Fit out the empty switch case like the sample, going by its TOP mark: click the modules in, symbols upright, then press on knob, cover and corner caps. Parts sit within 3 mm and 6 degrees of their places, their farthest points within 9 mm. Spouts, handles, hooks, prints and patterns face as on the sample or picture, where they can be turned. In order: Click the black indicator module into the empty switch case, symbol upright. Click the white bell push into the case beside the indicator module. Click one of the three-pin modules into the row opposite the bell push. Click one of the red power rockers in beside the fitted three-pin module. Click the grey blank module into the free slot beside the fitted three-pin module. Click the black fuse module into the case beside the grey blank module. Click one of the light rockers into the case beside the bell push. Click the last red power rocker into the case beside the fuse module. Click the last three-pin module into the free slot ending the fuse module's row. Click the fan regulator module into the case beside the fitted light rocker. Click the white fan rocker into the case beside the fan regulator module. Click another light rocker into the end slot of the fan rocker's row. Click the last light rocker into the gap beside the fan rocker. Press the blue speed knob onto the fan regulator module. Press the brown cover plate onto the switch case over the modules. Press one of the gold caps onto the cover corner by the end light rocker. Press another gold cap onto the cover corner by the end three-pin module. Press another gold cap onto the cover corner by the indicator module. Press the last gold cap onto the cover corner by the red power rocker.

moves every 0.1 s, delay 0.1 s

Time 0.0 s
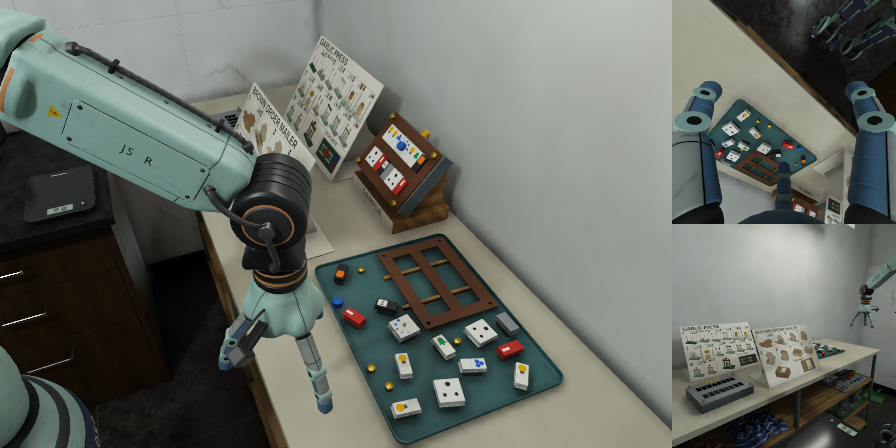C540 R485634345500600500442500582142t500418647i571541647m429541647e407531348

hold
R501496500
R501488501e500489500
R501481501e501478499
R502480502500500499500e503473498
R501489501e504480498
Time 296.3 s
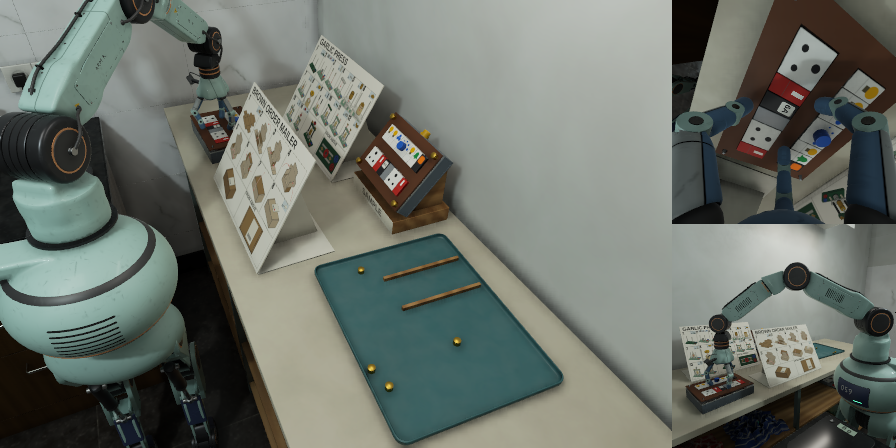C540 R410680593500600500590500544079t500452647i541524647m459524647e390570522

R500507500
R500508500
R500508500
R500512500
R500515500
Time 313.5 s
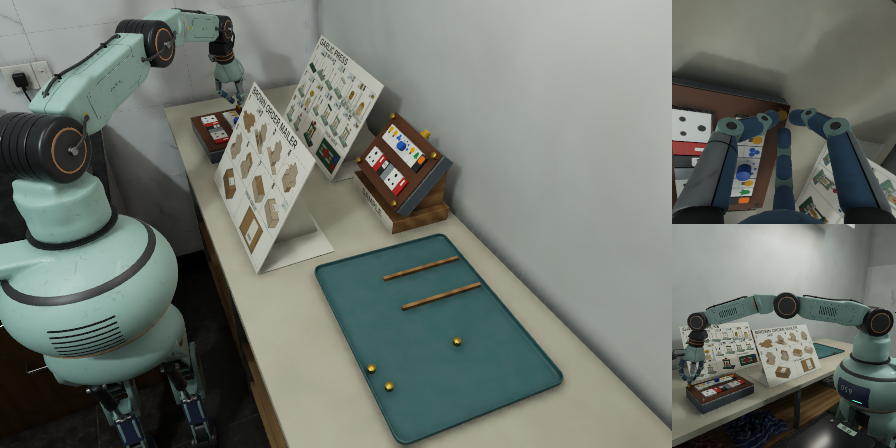C540 R420677626507597523598489519013t500486647i513507646m487507646e393597530

Rt500505500i496498500m504497500
Rt500505500i496498500m505497500
Rt500505500i495498500m505497500
Rt500504500i496498500m505497500
Ri495497499
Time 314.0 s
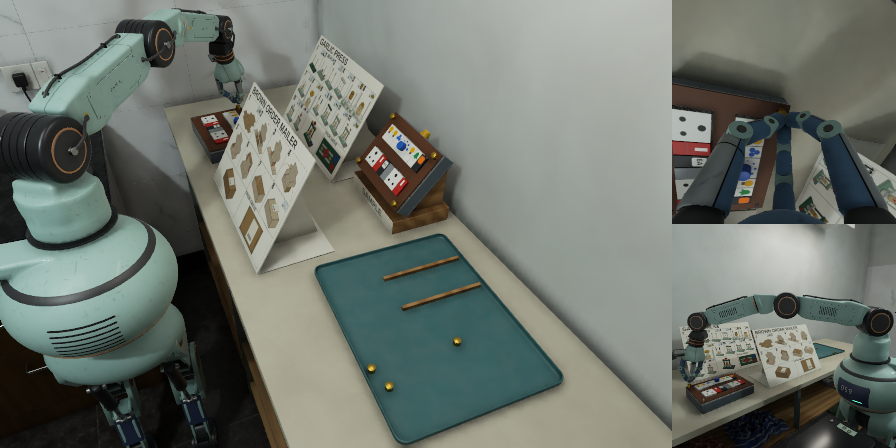C540 R420677626507597523598489519001t500493647i508505647m493504648e393597530

Rt500505497i495497497m506496496
Rt500506497i494496497m507496496
Rm507496496
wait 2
R500506500
R500511500
R500510501
R500506501
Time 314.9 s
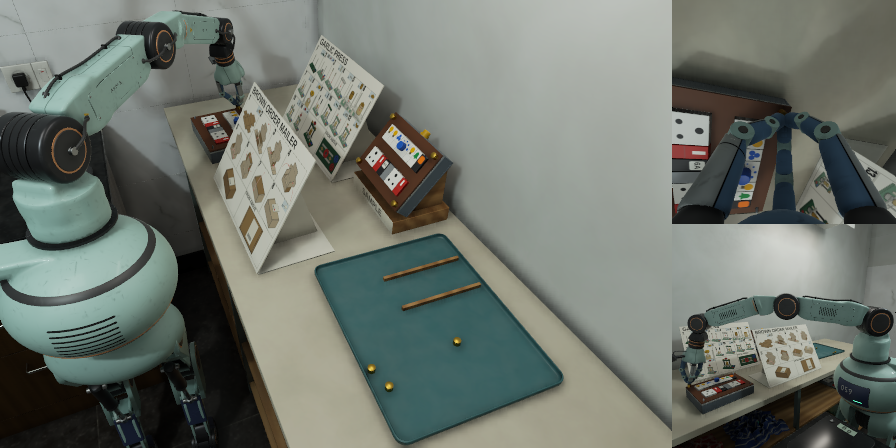C540 R420679626507597523598489519000t500494647i507504647m494504648e393598530

R500509501t500511494i487493492m514492492
R500512501t500525484i472483476m529483476
R500516502t500535472i461477457m540477456
R501518503t500536470i461477455m541476453
R501518503
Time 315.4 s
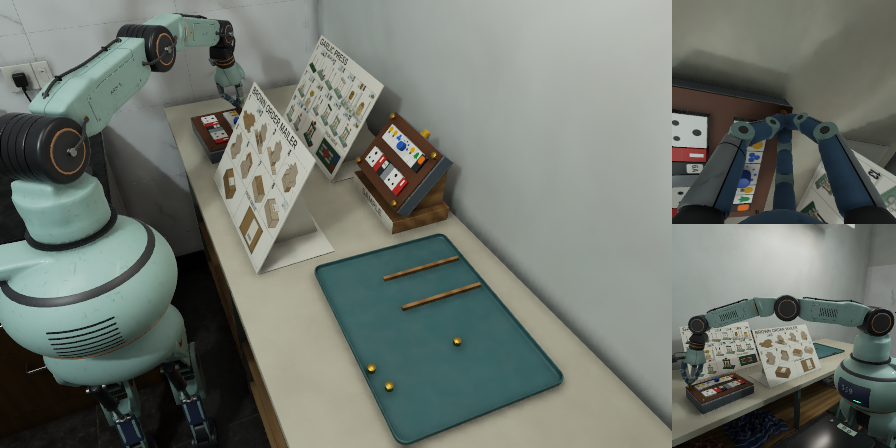C540 R420680626507597523598488518000t500495647i505504646m495504647e393600530

hold
Rm540475454
hold
R500516504
R500508504
R503498503
R515485496500501501500
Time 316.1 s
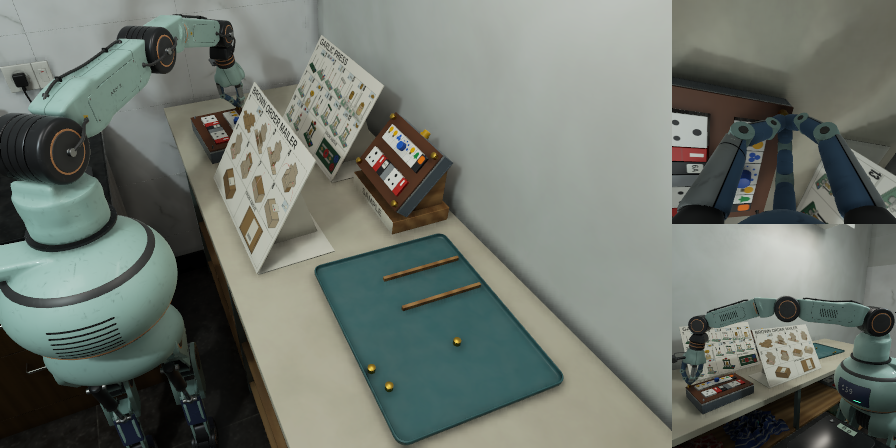C540 R420680626507597523598489519000t500496646i505504646m495504646e394600530

R529475485500502501500t500534472i462477457m539476455
R541477471500503501500t500523482i471482471m530482470
R548485461499504501500t500501495i494495492m507495491
R549491455499505501500t500485500i512506500m488506499
R547495452499505501500t500484501i514508501m486508501
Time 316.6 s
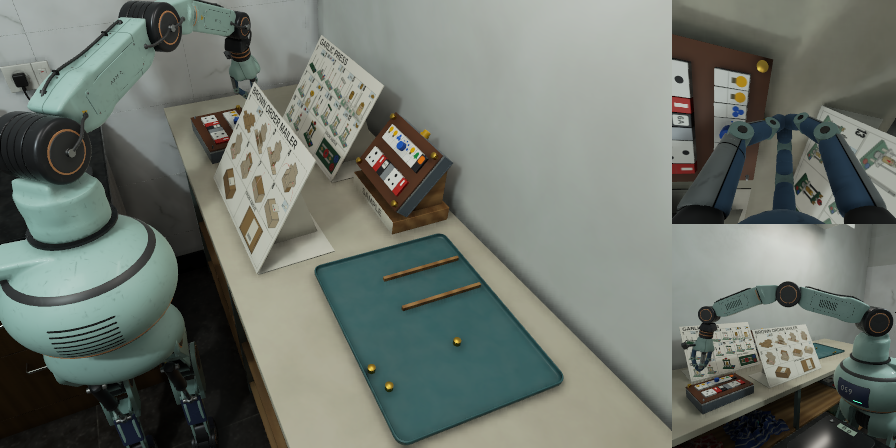C540 R437671615506597522598490514000t500494646i505503645m495503646e401584524

R544496450498505502500
R543497448498506502500m493504502
R541498447498506501500
R539498446498506501500
R537499445498507502500
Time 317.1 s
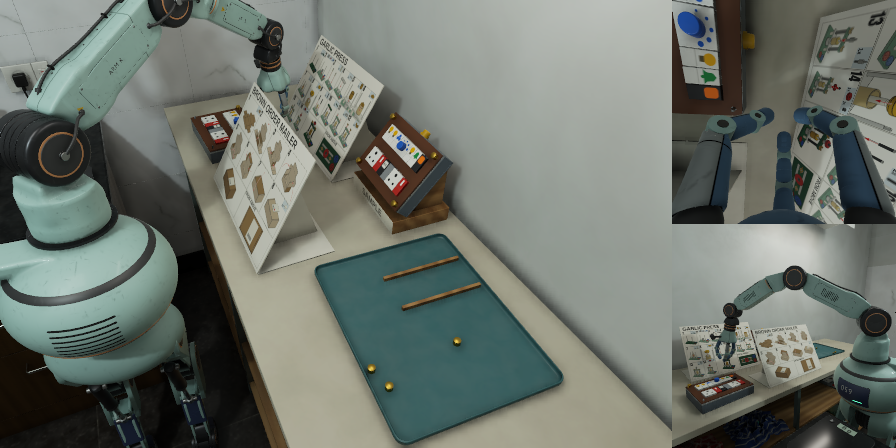C540 R461669587506598520600493504027t500478647i519511646m482511647e413567511

R536500445498507502500
R536500443498507502500
R534500443498507502500
R532501441497508502500
R531500441497508501500
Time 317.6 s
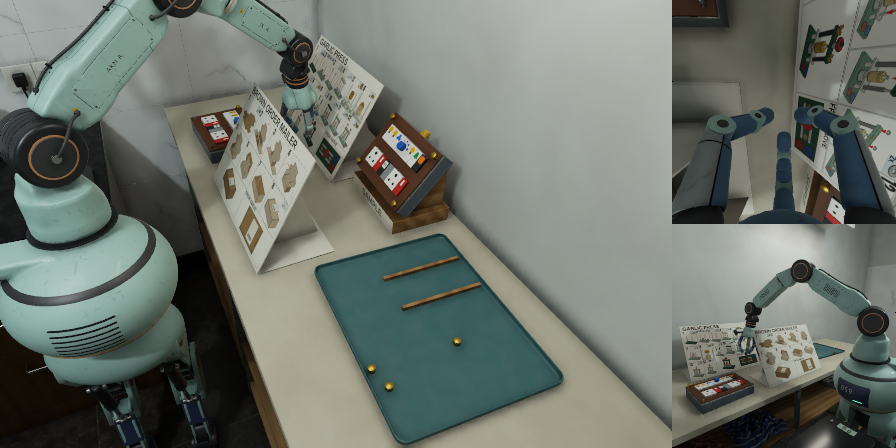C540 R480669556504599517600497491028t500478647i519511646m481511647e423558497

R530501440498508501500
R529501440498508501500
R528501440497508502500
R526502439497508502500
R525503438498508501500
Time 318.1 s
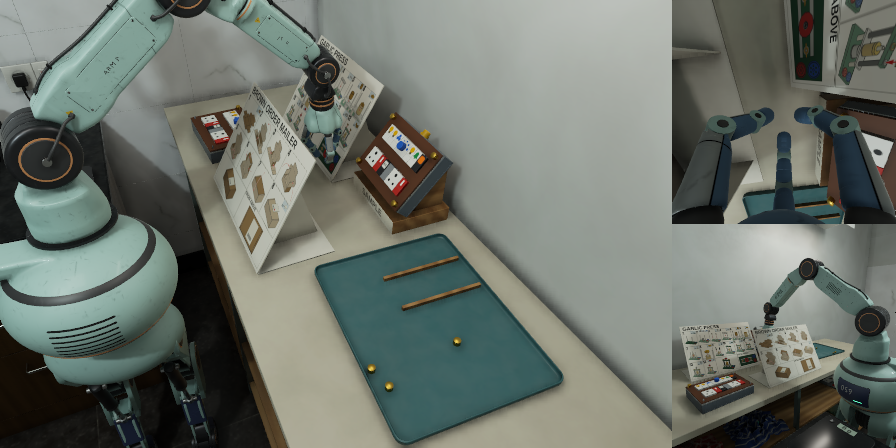C540 R496669523503599512597500477028t500478647i519511646m481511647e432554482

R524502438498508501500
R523502437497508501500
R522502437497508501500
R521503437498508501500
R520503436498508501500
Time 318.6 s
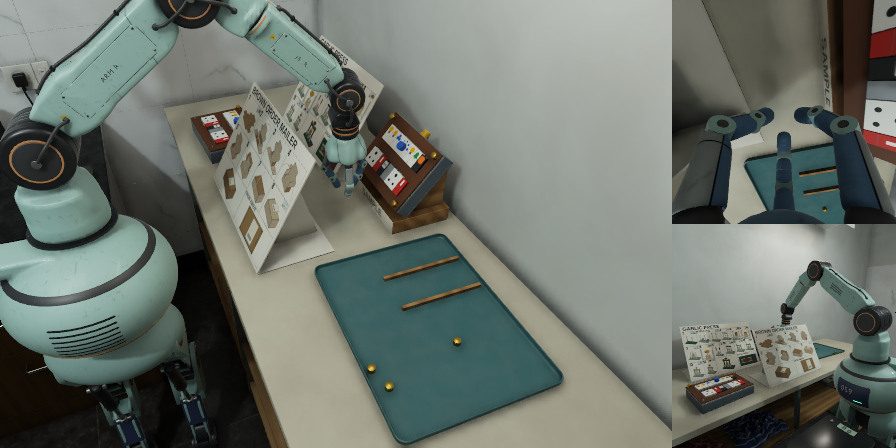C540 R508670489502600508593501462028t500478647i519511646m481511647e440554466

R518503435497507501500
R517503436497507501500
R516504435498507501500
R515505435498507500500
R514505434498506500500
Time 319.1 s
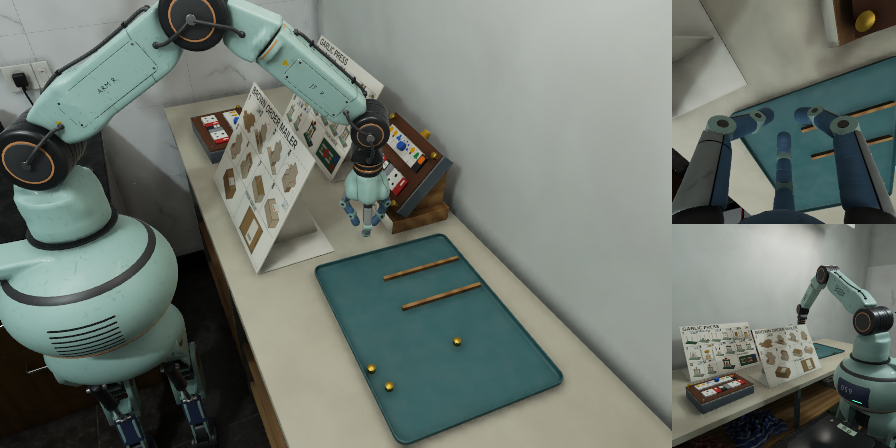C540 R518672453501600505586502450028t500478647i519511646m481511647e447557449

R512504435498506500500
R511505434498506500500
R510506434498505501500
R508507435498505501500
R506508435498505500500
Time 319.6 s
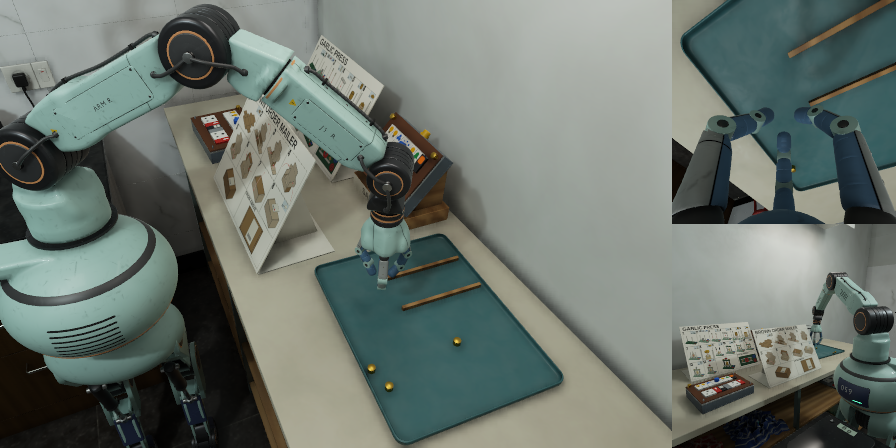C540 R524675417500600503580501440028t500478647i519511647m481511647e451565430

R504509435
R502511435499502500500
R500513441499502500500
R498514450
R496513466
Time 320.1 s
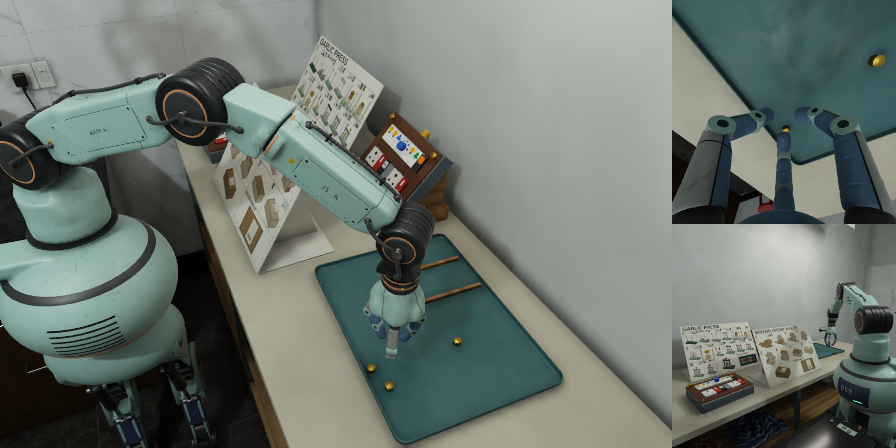C540 R525680382499600501576501436028t500478647i519511647m481511647e453577411

R496510480
R497506491
R499502497
hold
hold
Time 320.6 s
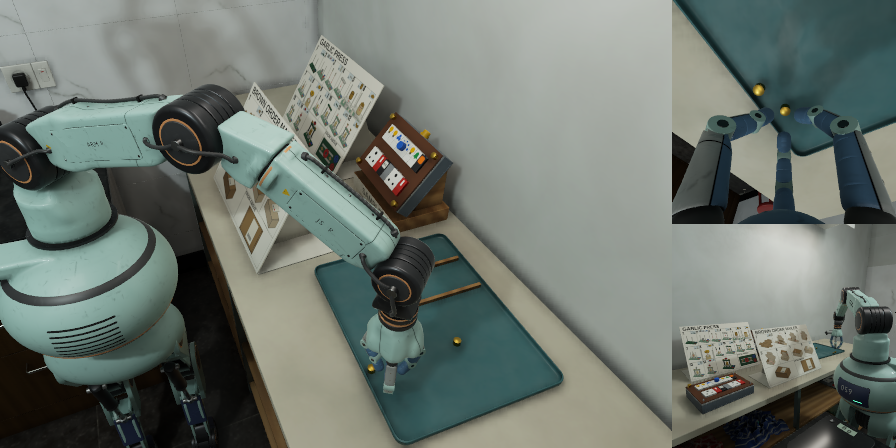C540 R523685372500600501576501436028t500478647i519511647m481511647e453583405

hold
R501503500
R501507500
R500511500
R500514499499500499500
R500515499
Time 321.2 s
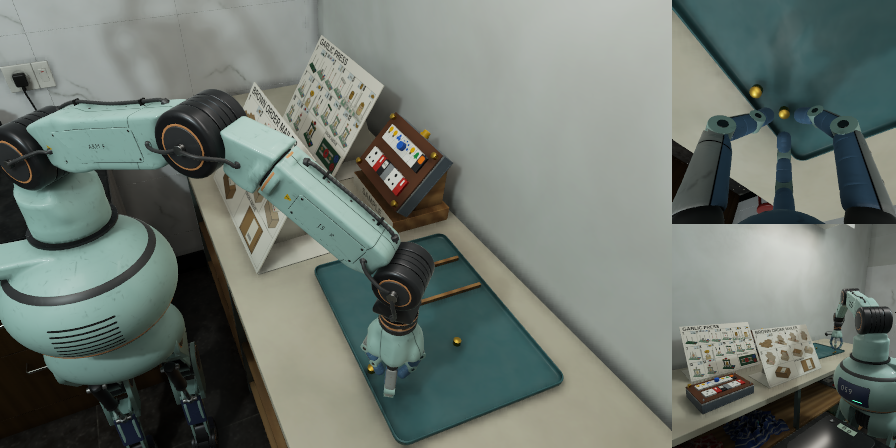C540 R524688372500600500576500435028t500478647i519511647m481511647e453585405

R500513500
R501508500
R500505500
R500503500
hold
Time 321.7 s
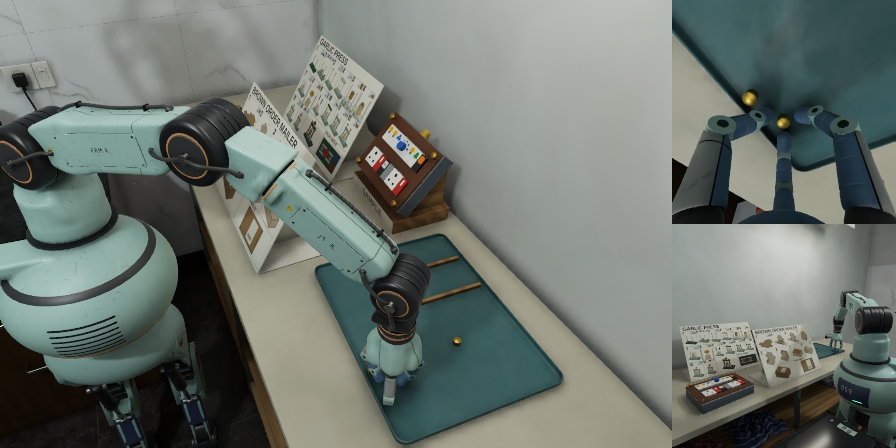C540 R524693371501600500576499435028t500478647i519511647m481511647e454588404

hold
Rt500505500i496498500m504497500
hold
Rt500505500i496498500m505497500
Rt500505500i496497500m505498500
Rt500505500i496497500m505498500
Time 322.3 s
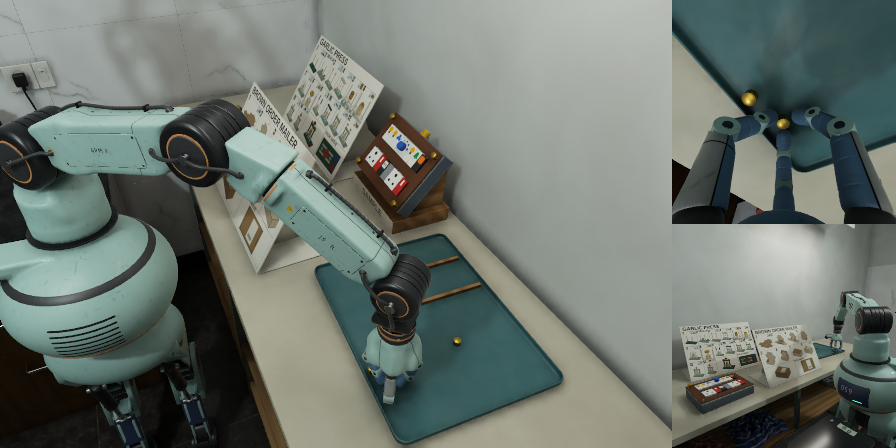C540 R524693371501600500576499435019t500483647i516509647m485508647e454588404

Rt500505500i496497500m505497500
Ri495498500m503498500
Rt500503498i496498498m504497497
Rt500508495i489494493m511493493
Rt500513492i484490489m517490488
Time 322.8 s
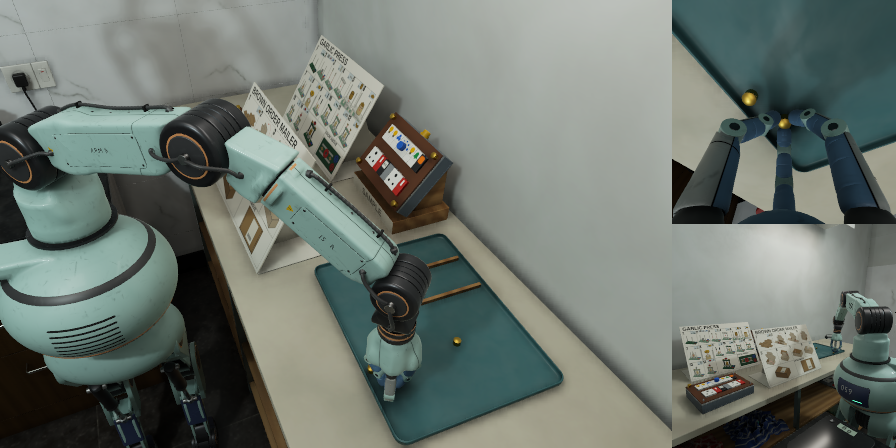C540 R524693371501600500576499435012t500487647i513507648m488507648e454588404

Rt500514493i483490489m518490489
hold
hold
R499491500
R496481502
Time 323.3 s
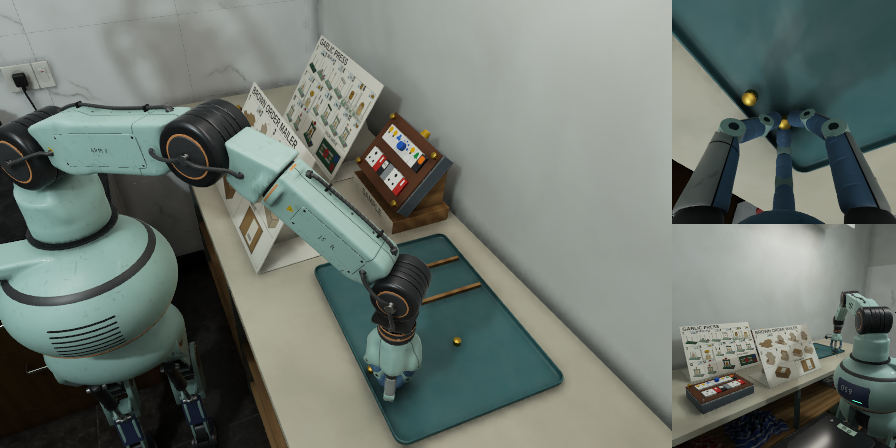C540 R524693371501600500576499435009t500488646i512507646m489506646e454588404

R481474510
R465471520
R457468531500499501500
R455467538
R457468543
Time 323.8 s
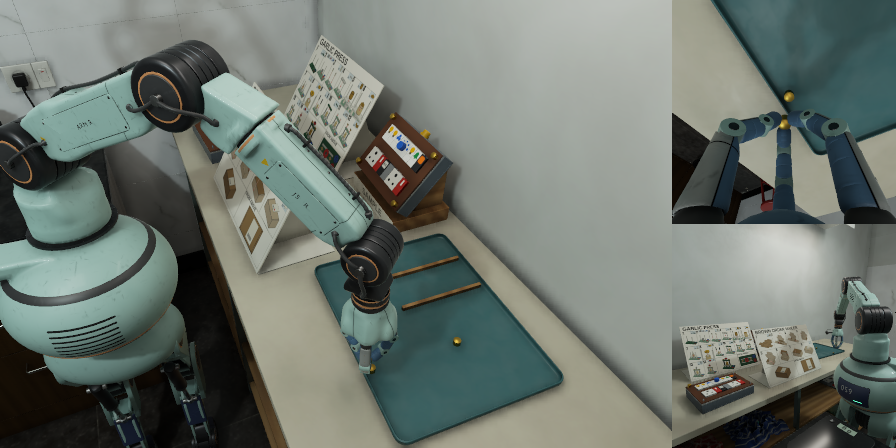C540 R511680379501600499577499436009t500488646i512507646m489506646e447565410

R459470545
R460472547501499501500
R461473550
R462475552
R463477552500499501500
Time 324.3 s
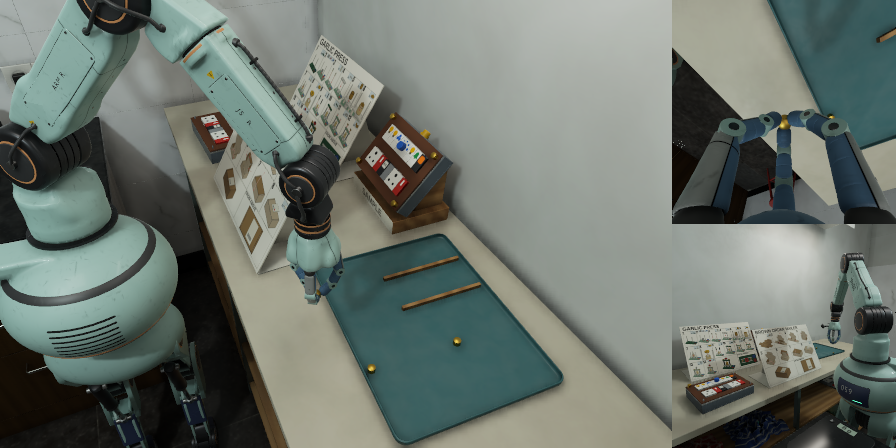C540 R489663404501600499578499437009t500488646i512507646m489506646e430539426

R463478554
R464480555501499501500
R465483556
R466485556
R467486557501499501500
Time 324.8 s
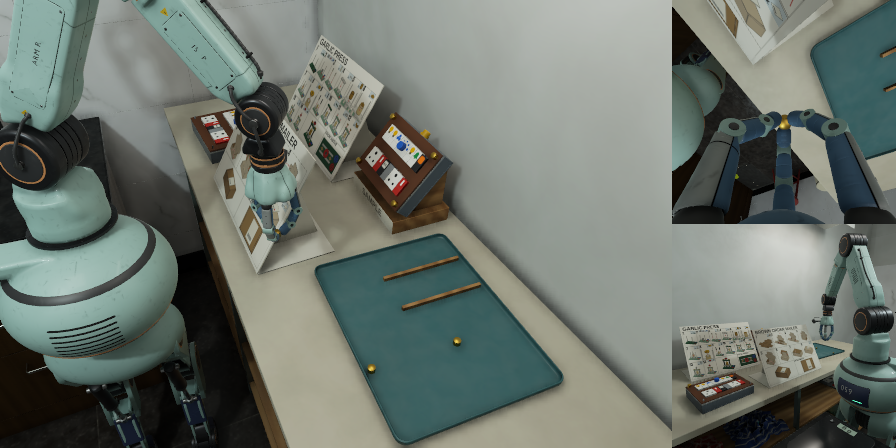C540 R470652434501600499579499438009t500488646i512507646m489506646e410526443

R467488558
R467490559501499501500
R468492560
R469494560501499501500
R469495561
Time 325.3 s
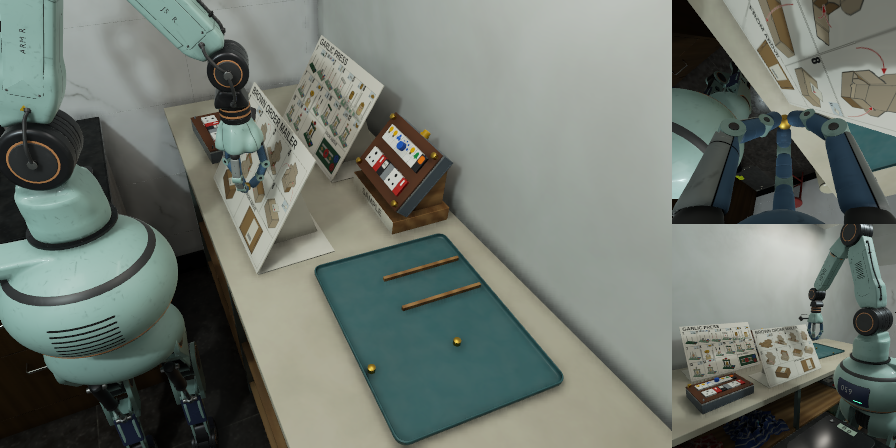C540 R452646465501600499580499439009t500488646i512506646m489506646e392520453

R469497561501499500500
R470499561501499500500
R470501563501499501500
R471502563501499501500
R471505563t500513493m518492490
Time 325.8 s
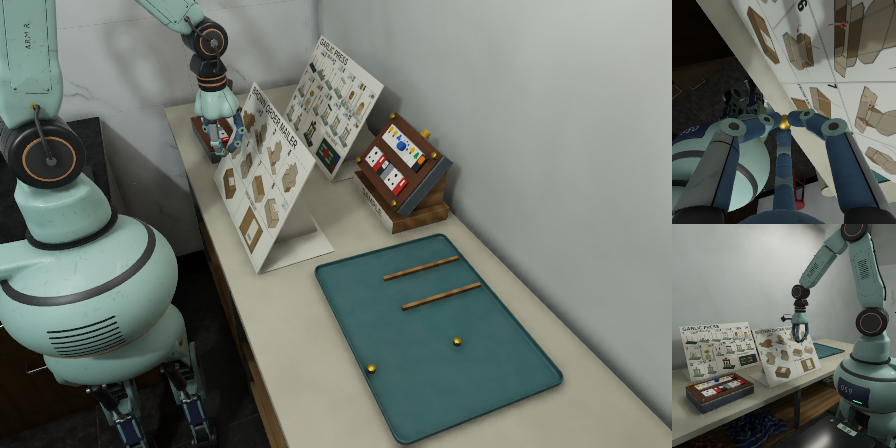C540 R436645498501600499581498441009t500488646i512506646m489506646e385520461

R471507563501499501500
R471509564
R472510564502499500500
R473512563
R473514562501499501500
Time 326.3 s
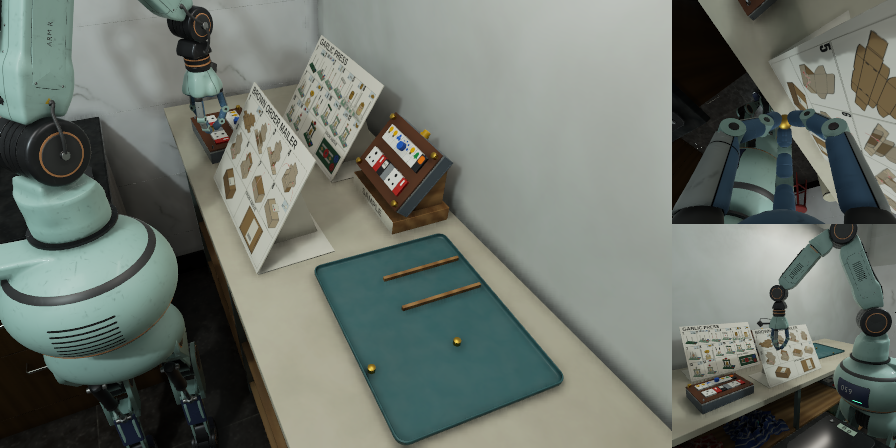C540 R420649531501600499582498442009t500488646i512506646m490507646e385526478

R473516563
R474517563
R474519563
R474521561501499500500
R475524562
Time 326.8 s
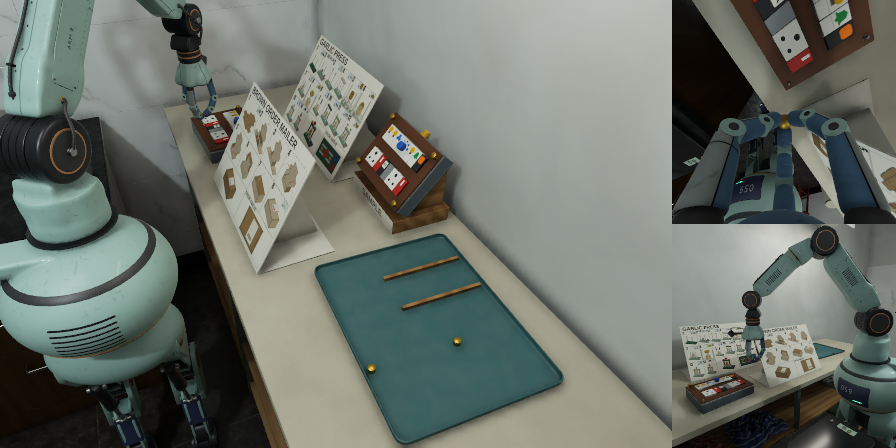C540 R406657564501600499582499443009t500488646i512506646m490507646e384540500

R475526561m517490489
R476528560
R477529559
R479529554
R482526545
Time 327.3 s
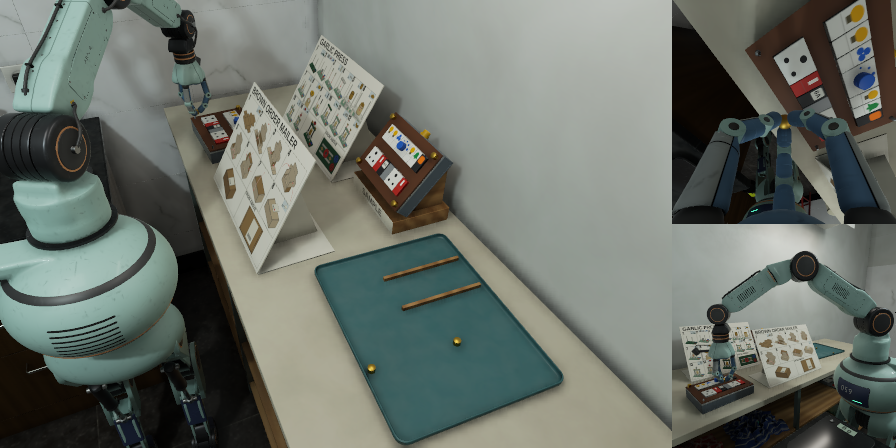C540 R394671596501600498583498444009t500488646i512506646m490506646e381565521

R487521533
R491515521
R496508510t500511494i486492491m515492491
Rt500509495i488493493m512494493
hold
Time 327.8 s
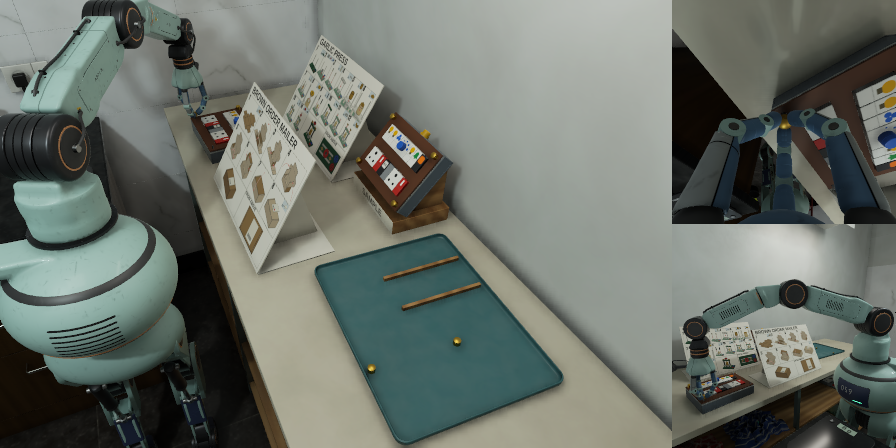C540 R388681611501600499583499444009t500488646i512506646m490506646e378587530

R500500500501499500500t500509496
hold
hold
hold
R500501500
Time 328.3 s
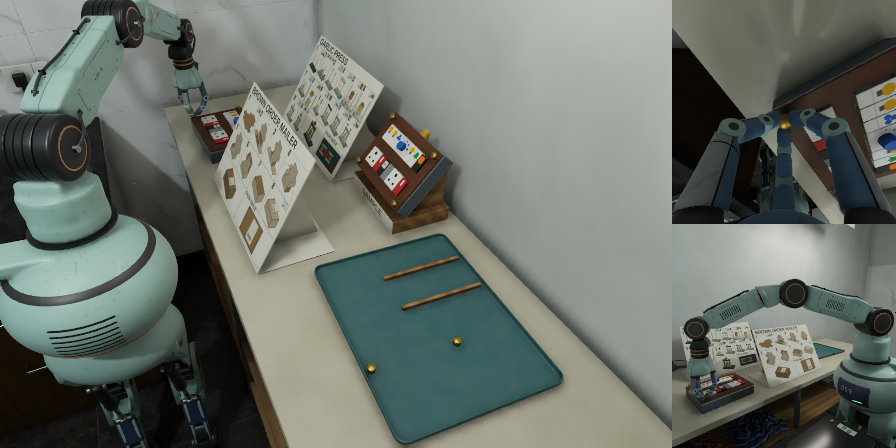C540 R388681611501600500583499445010t500488646i512506646m490507646e378586530

R499503500501500500500
R499505500
R500505500501500500500
hold
Rt500510495i487493493m513493493
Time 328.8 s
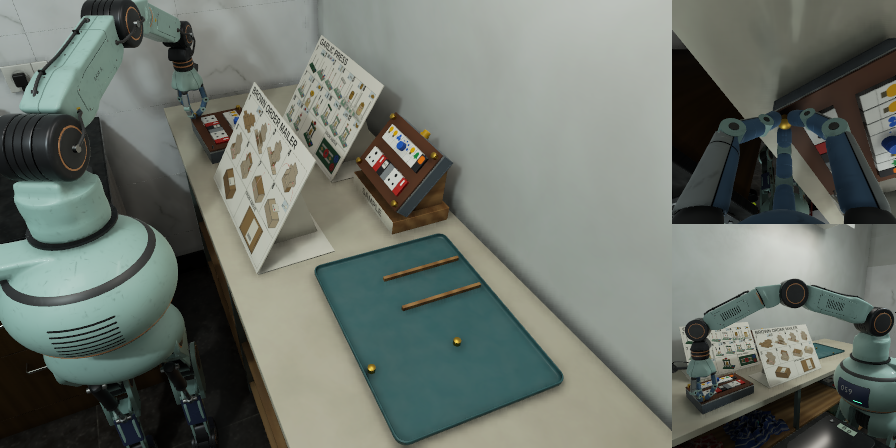C540 R387682611501600501583500445010t500488646i512506646m489507646e378586530

Rt500511494i486492492m514492492
Rt500512494i484491491m516491491
Rt500510495i487493493m513493493
Rt500503499i496497498m505498498
Rt500499500i501500500m499501500
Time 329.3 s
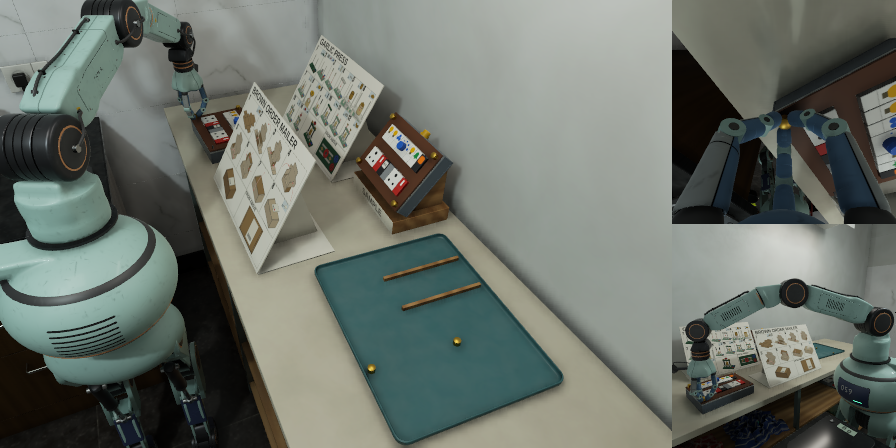C540 R387683611501600501583500445009t500488646i512507646m489506647e378585530

Rt500496500i503501500m498502500
Rt500495500i505502500m496502500
Rt500494500i505503500m495503499
Ri503502500
Rt500498500i501501500m498501500
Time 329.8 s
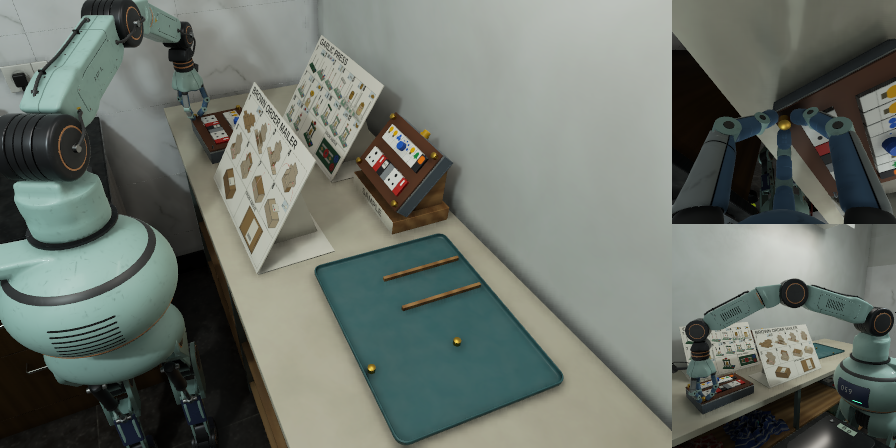C540 R387683611501600502583500445019t500483647i516509646m485509647e378586530

R500499500
R500495500
R500490500
R500489500499500501500
R500492500498500501500
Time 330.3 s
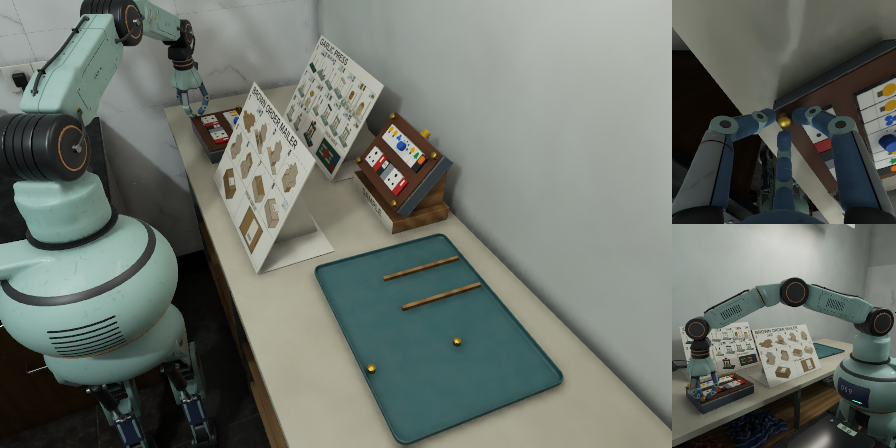C540 R387680611501600502583500445023t500480647i517510646m483510647e378584530

hold
hold
hold
Rt500505500i496498500m504497500
hold
Rt500505500i496498500m505497500
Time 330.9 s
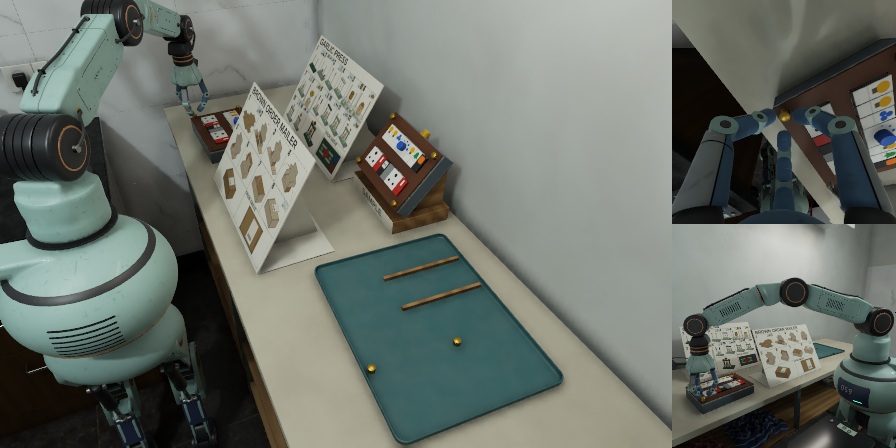C540 R387678611500600500583500445022t500481647i517510646m484510647e378585530

Rt500505500i496498500m505497500
Rt500505500i496498500m505497500
Rt500505500i496498500m505497500
Rt500505500i496497500m505497500
Rt500505500i496497500m505497500
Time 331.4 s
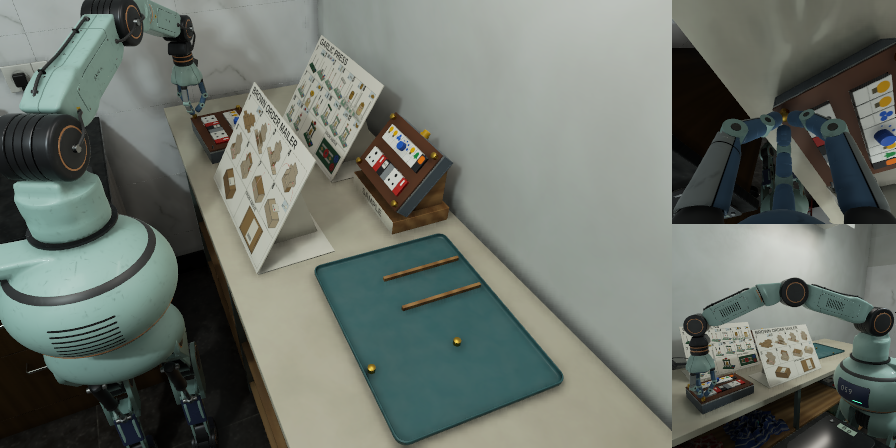C540 R387678611500600500583500445006t500490647i511506647m491505647e378585530

Rt500505500i496497500m505497500
Ri495497500m504498499
Rt500504498i496498498m505497497
Rt500506497i494497497m507495496
Rm507496496
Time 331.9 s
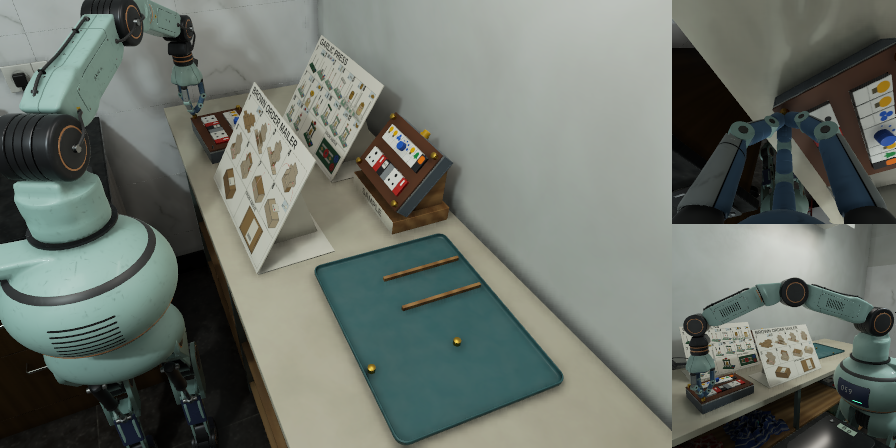C540 R387678611500600500583500445000t500494647i507504647m494504648e378585530

Rt500506497i494496497m507495496
hold
R500501500
R500505500
R500506500
R500505500m507496496
R500507501t500505497
R500510501
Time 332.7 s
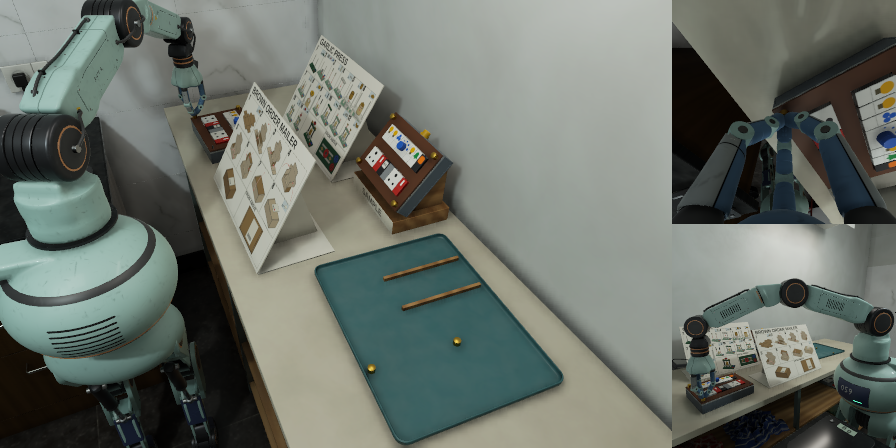C540 R387680611500600500583500445000t500494647i507504647m494504648e378585530

R500514501i494497497
R500517501
R500518501
Rt500507496i492496495m511495495
Rt500508496
hold
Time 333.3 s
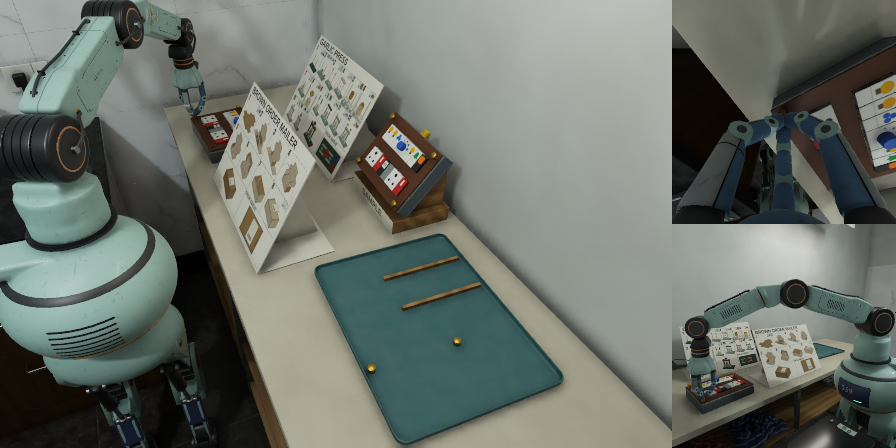C540 R388680611500600500583500445000t500493647i507503647m493503647e378586530

Rm511495496
R499512502i491496496m511494496
R499504502
R503494494
R510483479t500508497
R516474463t500507497i492496496m509495495
